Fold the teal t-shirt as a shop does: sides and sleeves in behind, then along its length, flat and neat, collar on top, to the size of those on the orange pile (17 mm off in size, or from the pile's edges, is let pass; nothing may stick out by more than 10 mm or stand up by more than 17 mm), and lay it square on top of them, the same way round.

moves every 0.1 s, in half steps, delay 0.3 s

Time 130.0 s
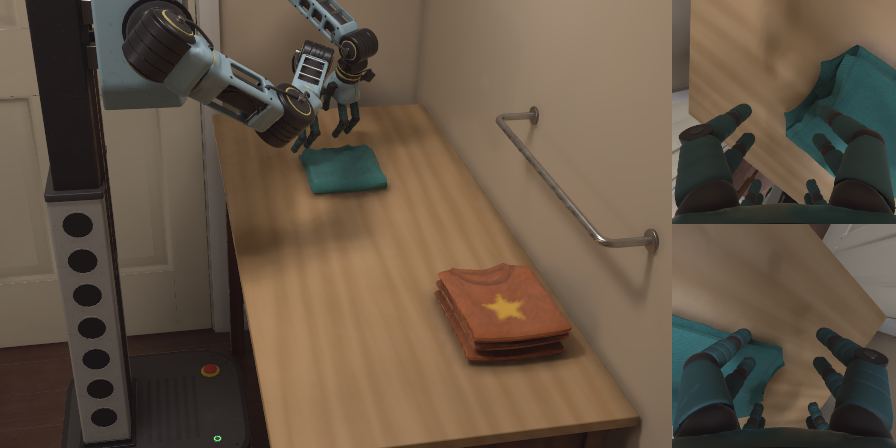C531 R483719708475594525433465566067t518458631i519542631m481542631r481459631e482666619 L505719731475594525567535434067t519542631i519458631m481458631r481542631e460633753

R551512460491456486500 L506510487492454485500
R552512463492456485500 L506512484492456485500
R552512466493454483500 L505514483493456483500
R552514469493454483500 L504514480493456483500
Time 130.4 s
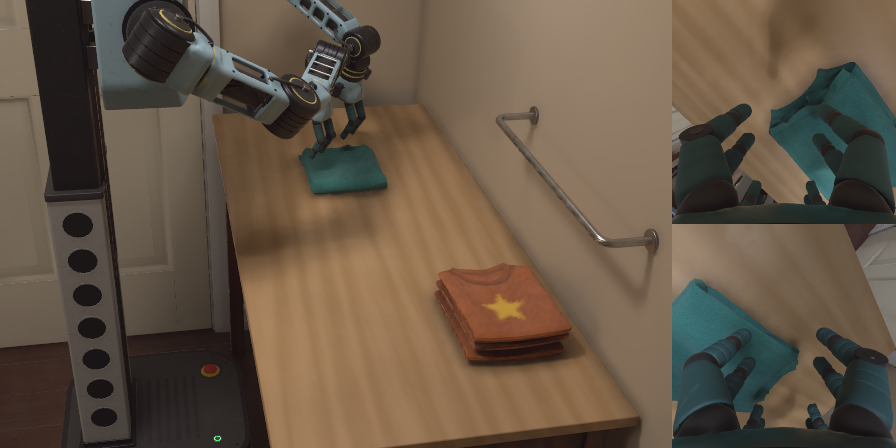C531 R491721702477596514417473549067t518458631i519542631m481542631r481459631e485662620 L507721730477596514583527451067t519542631i519458631m481458631r481542631e459635755

R552516471495456482500 L504514477495456485500
R552516471495456482500 L503516476496456483500
R552518474498456482500 L503518473496456483500
R551518476498456482500 L504518471498456482500e499504501
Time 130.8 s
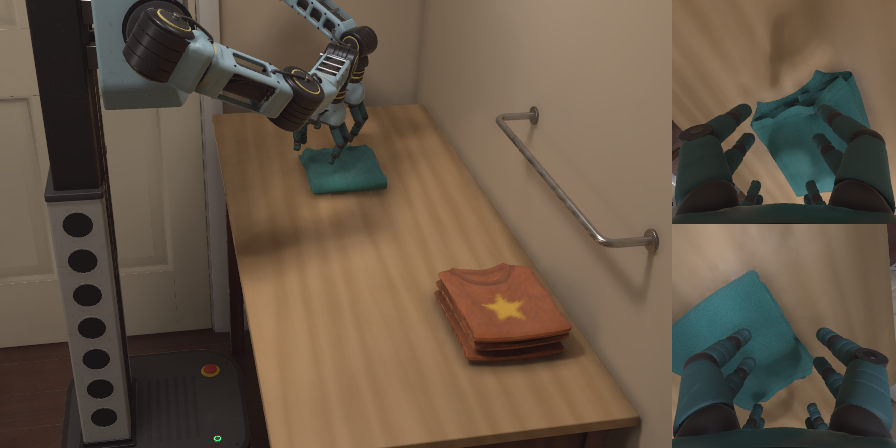C531 R499723697482598505406482528067t518458631i519542631m481542631r481458631e486659621 L508723727483598505594518472067t519542631i519458631m481458631r481542631e456636757

R548518479499458483500 L504518471498458485500
R544516480500462484500 L504516471499462486500
R536514484501466487500 L504514474501466487500
R530512487501472490500 L503512476501472490500
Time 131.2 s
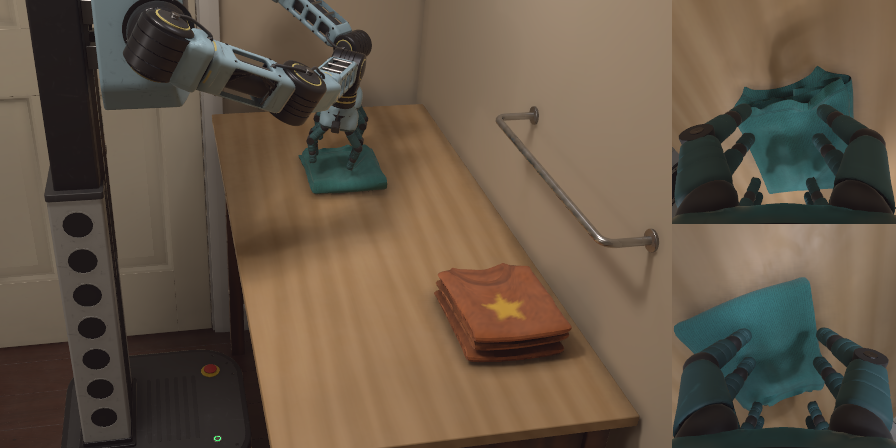C531 R508726693491600501401491505067t518458631i519542631m481542631r481458631e487657622 L509726723491600501600509495067t519542631i519458631m481458631r481542631e455637758

R523508489501478490500 L502510480500478492500
R518506492501484493500 L500508484501484493500
L499504489501490496500
hold
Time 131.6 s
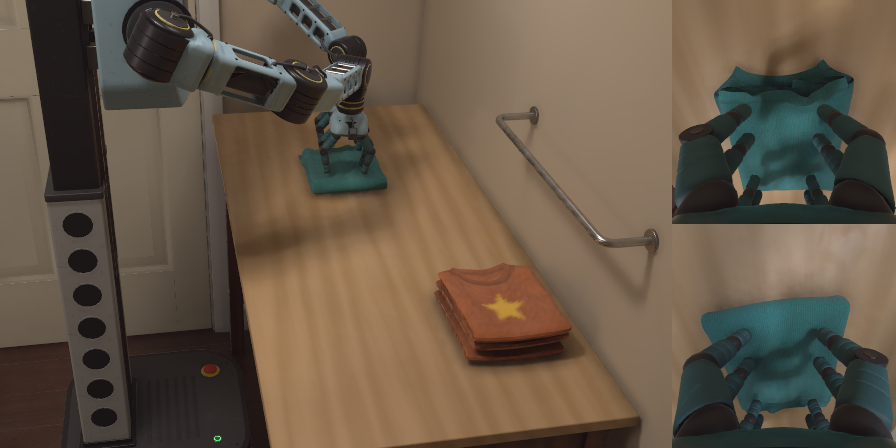C531 R515729691498600500401498485067t518458631i519542631m481542631r481458631e487656622 L511729719498600500599502515067t519542631i519458631m481458631r481542631e456638757

hold
L499498499
hold
hold
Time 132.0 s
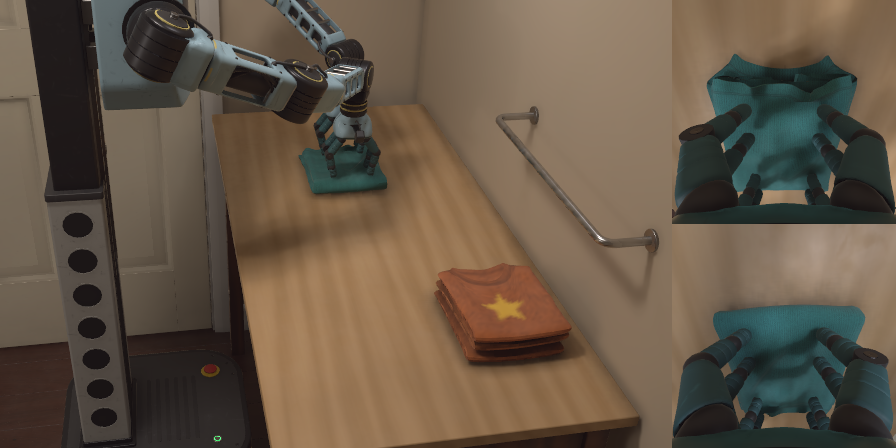C531 R516729691500600500402500481067t518458631i519542631m481542631r481458631e487656622 L511730718500600500598500519067t519542631i519458631m481458631r481542631e456638757

R498502496 L499500499
R498506496 L499504499
R498508496 L499506499
R497510497
R499510499 L499504499
R499510499
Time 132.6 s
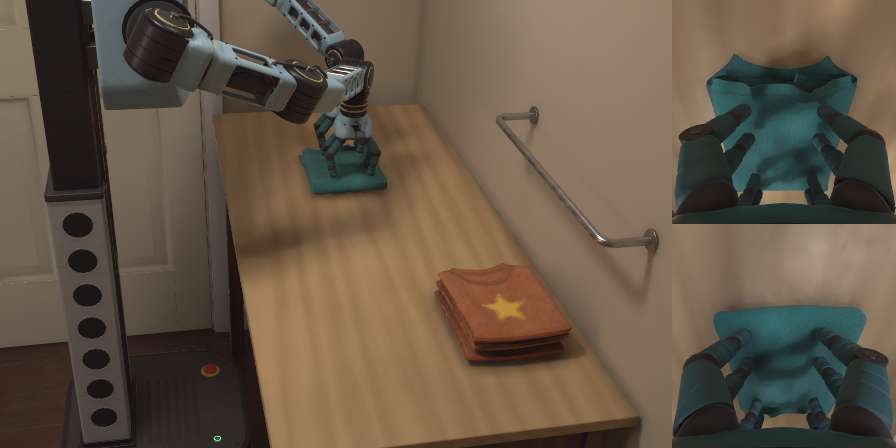C531 R516730690500600500402500481067t518458631i519542631m481542631r481458631e487657622 L511730718500600500598500519067t519542631i519458631m481458631r481542631e456638757

R499508499 L498504496
R497508497
R497506497
hold
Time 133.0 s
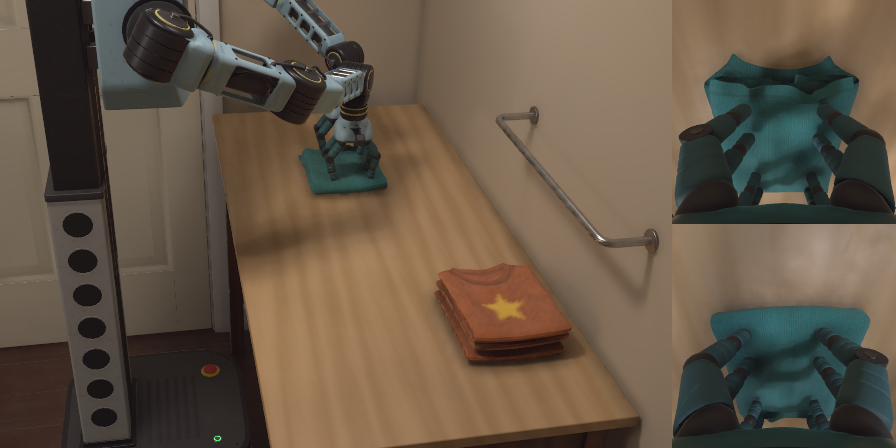C531 R516732690500600500402500481067t518458631i519542631m481542631r481458631e486657622 L511731718500600500598500519067t519542631i519458631m481458631r481542631e456639757

R497500497
L499500499
hold
hold
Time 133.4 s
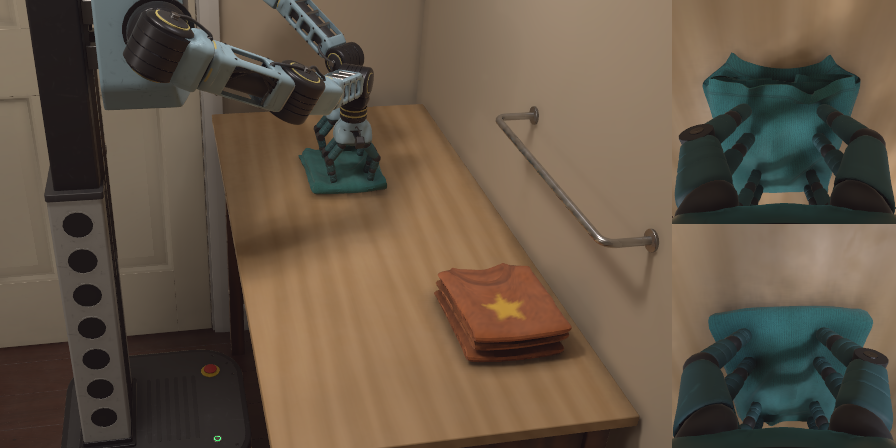C531 R516733691500600500402500481067t518458631i519542631m481542631r481458631e486657623 L511731718500600500598500519067t519542631i519458631m481458631r481542631e456639756

R498500496
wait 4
R499500499 L499502499
R499502499501498499500 L499506499
R499504499 L499510499
R497506497 L497512497
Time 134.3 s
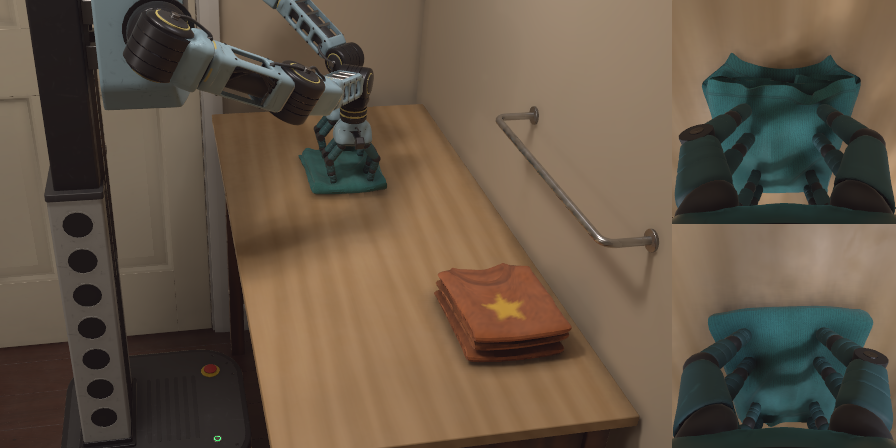C531 R516733690500600500402500481067t518458631i519542631m481542631r481458631e486658623 L511732718500600500598500519067t519542631i519458631m481458631r481542631e456639756

R498508496 L497512497
R497508497500500500500 L497512497
L499510499
R499504499 L499508499
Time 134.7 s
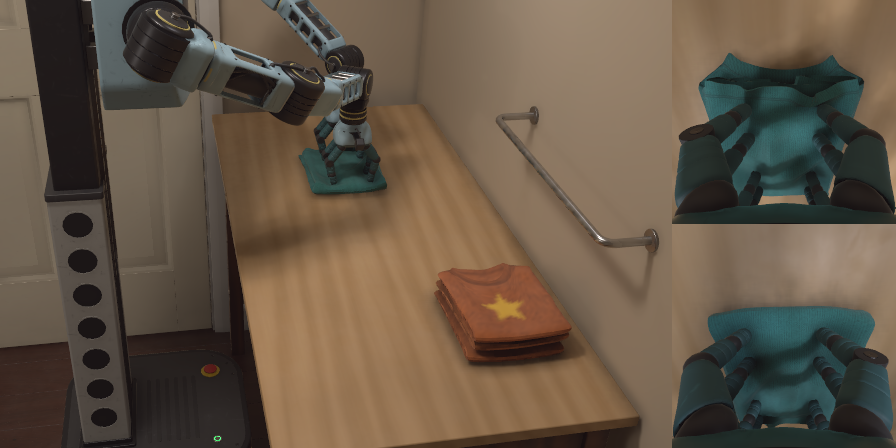C531 R516734690500600500402500480067t518458631i519542631m481542631r481458631e486658623 L511733718500600500598500519067t519542631i519458631m481458631r481542631e456640756

hold
hold
hold
hold
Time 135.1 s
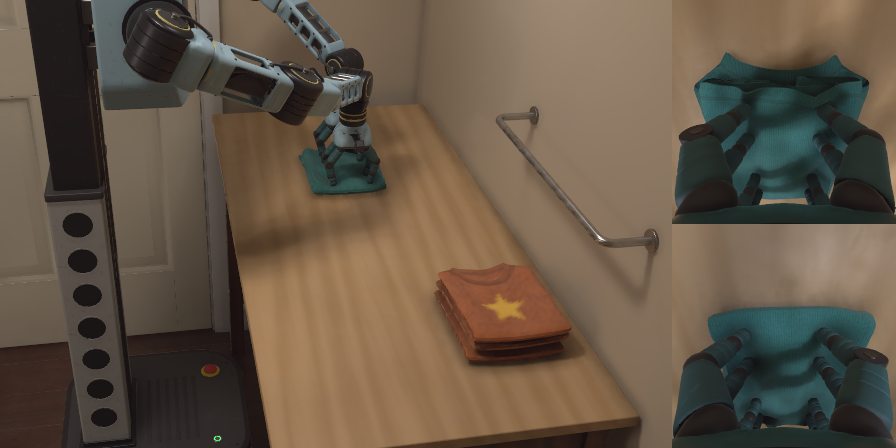C531 R516735690500600500402500480067t518458631i519542631m481542631r481458631e485658623 L511735718500600500598500519067t518542631i519458631m481458631r481542631e457641756

Rt501499499i500501500m500500499r500499499
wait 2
Rr500499500 L499502499
hold
R497502497 L499500499
Rt500500501m500499501
R498500496 L499500499r500501501
Lt500500499
R500500497
Rt499501500
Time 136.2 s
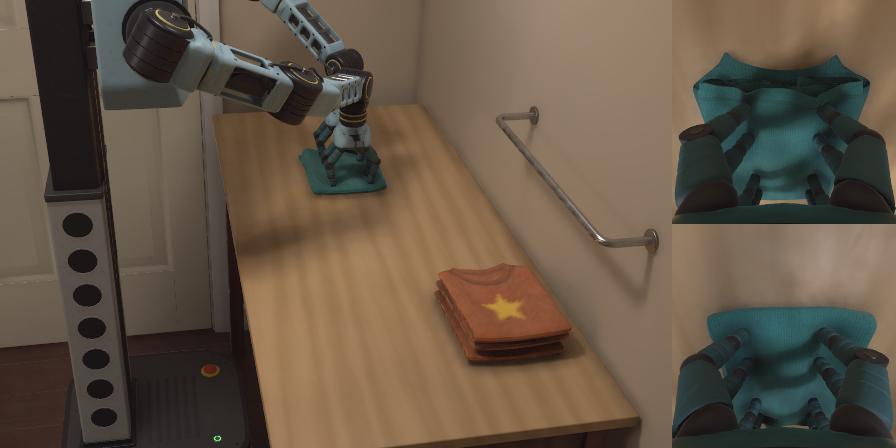C531 R516735690500600500402500480069t519457631i519542631m481542631r481457631e485658624 L511735718500600500598500519067t518542631i519458631m481458631r481542631e457641756

Rr500500501
hold
Rr500500501 Lt500500501
hold
Rm500501500
Rm500501500 Lt500499500r500500499
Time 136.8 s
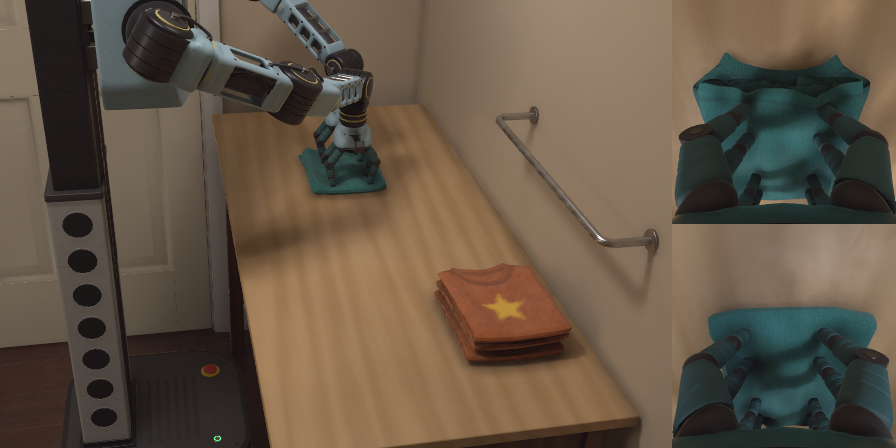C531 R516735690500600500402500481068t518458631i519542631m481542631r481458632e485658624 L511735718500600500598500519067t518542631i519458631m481458631r481542631e457641755

Rm500501500
R496502496m500499500 L497502497
R493502493m500499500r500500499 L495502493
R488502487 L489500488
R485500481t501500500 L485500481
R479500476m500501500 L479500476r500499500
R477502472 L474500472
R474502469 L473500470
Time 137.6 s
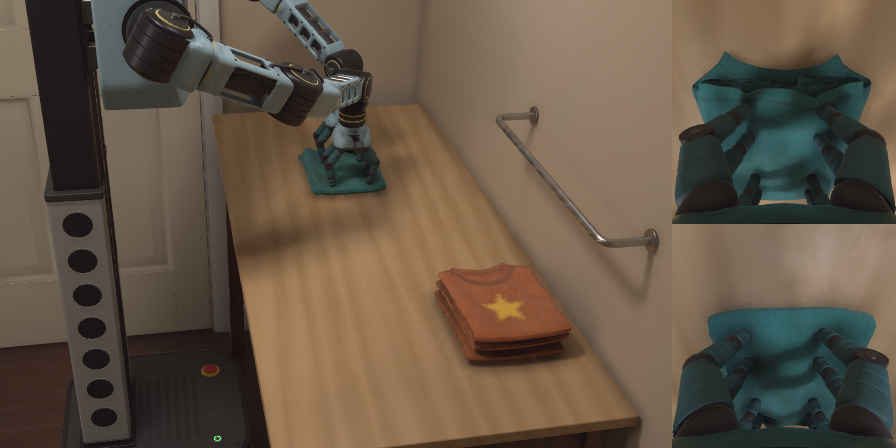C531 R516735690500600500402500481068t518458631i519542631m481541631r481458631e486659621 L510735717500600500598500519067t519542631i519458631m481458631r481543631e457641756

R474502469 L473502470
R473502468 L473502470m500499501r500499501
R471502469 L473502470
R471502469 L473500470t501501501
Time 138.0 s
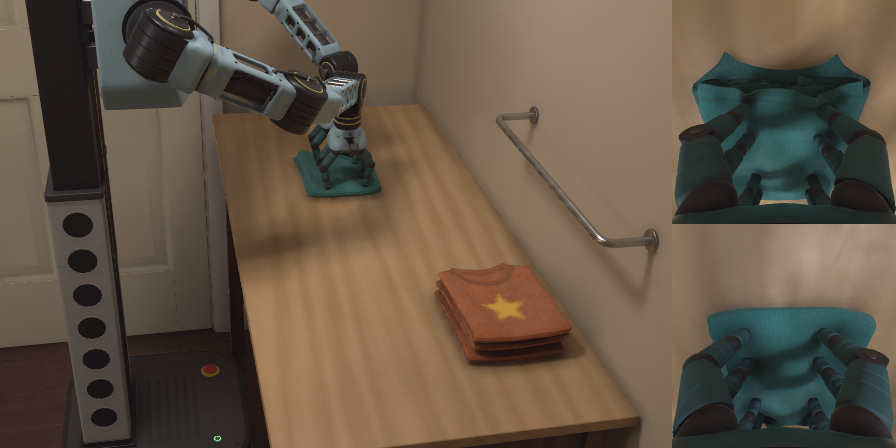C531 R512735686501600501402501481068t519458631i519542631m481542631r481458631e488660615 L507735713500600500598500519067t519542631i519458631m481458631r481542631e456641756

R473502470t499500499m500501500 L473502470
R473502470r500500501 L473502470
R476502470 L473502470m500498500
R477502474r500501501 L476502473t499499499i500505500m500503499r500496500
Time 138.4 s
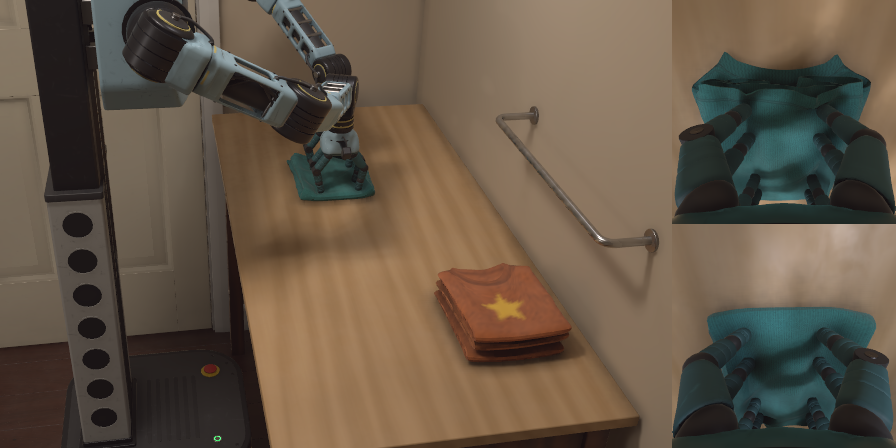C531 R508735681501600501402501481068t519458631i519542631m481542631r481458631e490662609 L503735709500600500598500519068t519543632i519458631m481458632r481542631e456641756

R480502477 L479502479t499495499i500510499m500509499r500490499
R486502482t500500501r500501500 L485502484t499491499i500516499m500514499r500484499
Li500512499r500487499
Lt500493499
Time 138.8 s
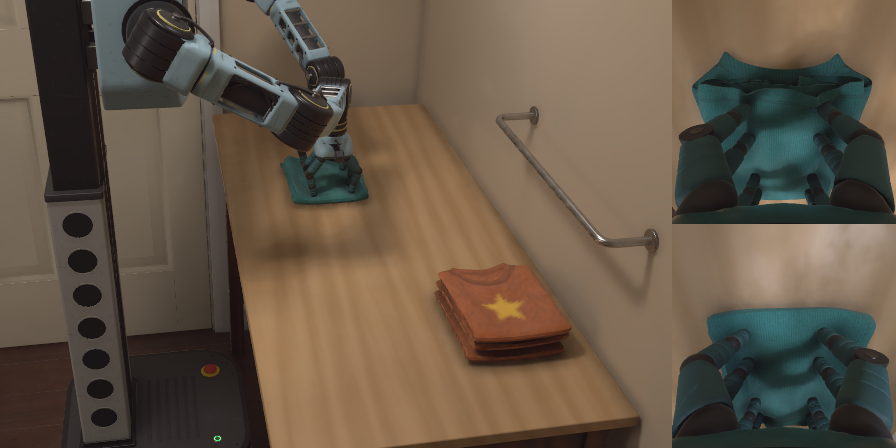C531 R505735678501600501402501481068t518458630i519542631m481542631r481458632e490663604 L499735705500600500598500519063t519541631i519462631m481461631r481541631e457642755

Lt500494500i500504500r500494500
Rt501500500m500502500 Lr500496500
hold
hold
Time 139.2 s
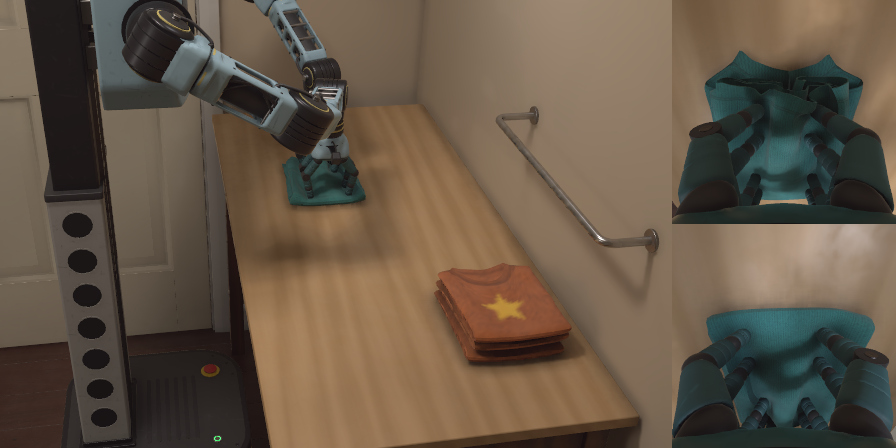C531 R504736677500600501402500481068t518458631i519542631m481542631r481458631e490663603 L498735704500600500598500519043t518532630i519473630m481470631r481530631e457642755

L499500499500498500500
Rr500500499 Lr500498500
L499500499500500500500m500502500
Rm500501500
hold
